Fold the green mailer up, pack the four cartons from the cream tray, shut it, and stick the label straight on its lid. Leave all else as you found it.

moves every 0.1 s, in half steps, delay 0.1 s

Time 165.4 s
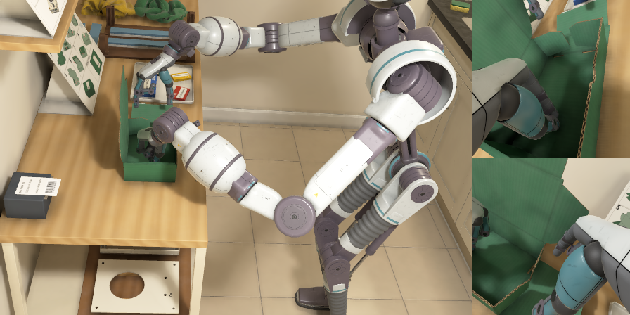C538 R458786685506596471403499476064t521500653i521615655m509555593e562763782 L463806629500600499569500427000t520451653i525436655m509446591e571784555

R496564499492528497500 Lt504475490i505522490m500500496
R496586489492518499500 Lt505463483i507534482m500500496
R498566477496510499500 Lm500500496
R497530467 Lm500500496
R496504461e485504481 Lm500500496
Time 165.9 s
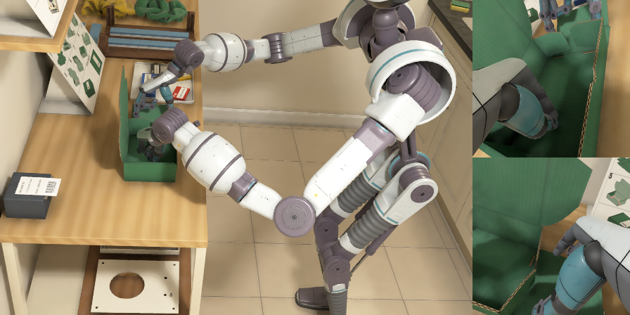C538 R458800681503594466400500491064t521500653i521615655m509555593e566772779 L462806630499600500569501427000t520450653i525438654m509445584e571785555

R499504457 Lm500500496
R498500459508500499500 Lt507464484m500500496
R498500459516500501500 Lm500499497
R497496457520500501500
R497498455520500501500
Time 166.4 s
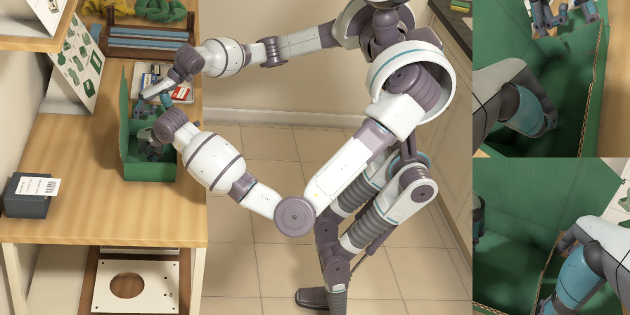C538 R459800672502597474400500491064t519501653i521615655m509555593e560772772 L462806630499600500569501427000t518449653i525437654m509445579e572785555

R499496445526498502500t503500501 Lt507465484
R499496441530498503500i501501500 Lt507466484i506532483
R500498451522500502500t504499500
R498502473t503499500
Lt507465483i506533482
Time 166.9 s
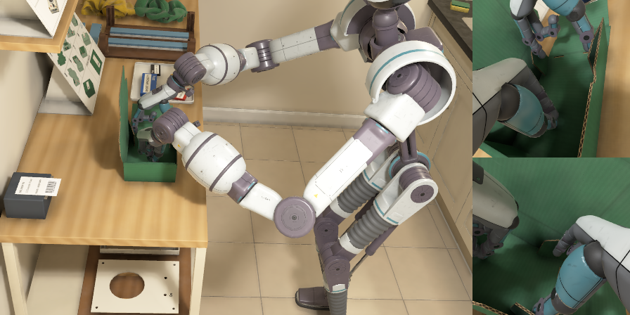C538 R460799662501600491400500491063t522502654i521615655m509555593e552771761 L462806630499600501569501427000t519449653i526437654m509444579e572785555

hold
R494502499
hold
Rt499498499
hold
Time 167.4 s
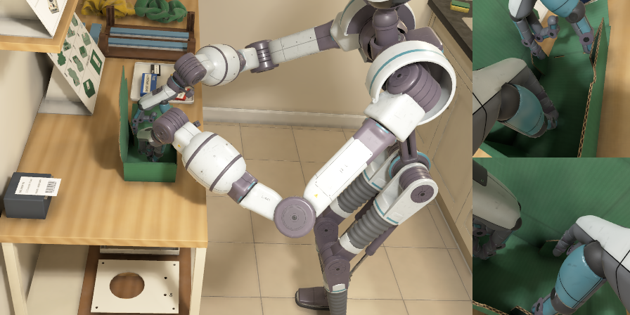C538 R460799661501600491400500491063t523501654i522615655m509555593e552771760 L462806630499600500569501427000t519449653i526437654m509444579e572785555

Ri500501500
R490504500t499499500
Rt499499500
hold
Rt499500500
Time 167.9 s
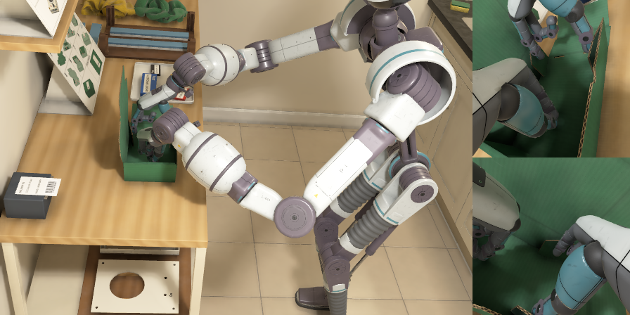C538 R459798661501600491400500491065t522500653i522615655m509555593e551771760 L462806630499600500569501427000t519449653i526437654m509444579e572785555

hold
hold
R493460507t499504500i499498500
R495420519t500507500i500494500e483462519
R505406545496500499500t500510500i500491500
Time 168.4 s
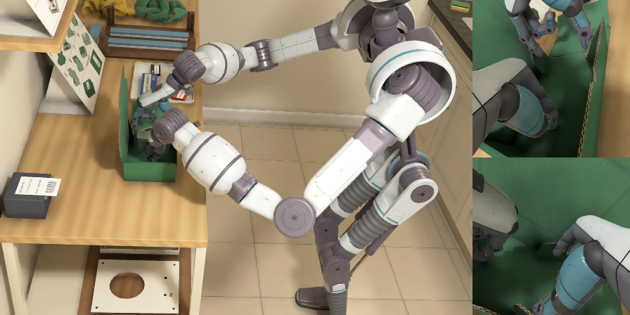C538 R459790663500600491400499491059t521504653i521612655m509555593e550768762 L462806630499600500569501427000t519449653i526437654m509444579e572785555

R521434570490500498500t500511500i500490500
R532462592486500498500t500511500i500489500
R538478603484500497500t500510500i500489500
R541488608485500495500t500499500i500500499
R539494608483498495500t501513499i502487499m500500498e590474608
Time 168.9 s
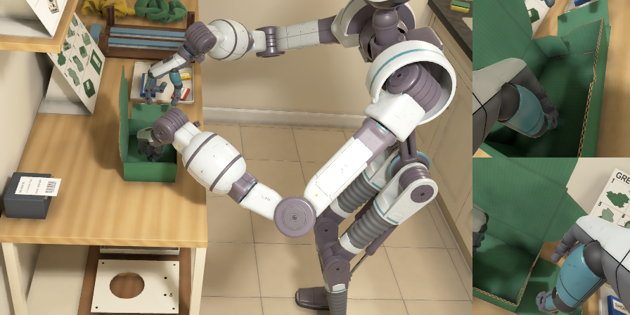C538 R468779685501598480400499491038t521518653i521598655m509555593e563763783 L462806630499600500569501427000t519449653i526437654m509444579e572785555

R529510606474498496500t500499500i500498500m500499500
R518530604466500495500t500502500i500496500
R506548600461500494500t499500500i499499500m500500501
R499556591458500495500t501515498i502485498m500500498
R496570576458500495500t500501500i499500500m500501500
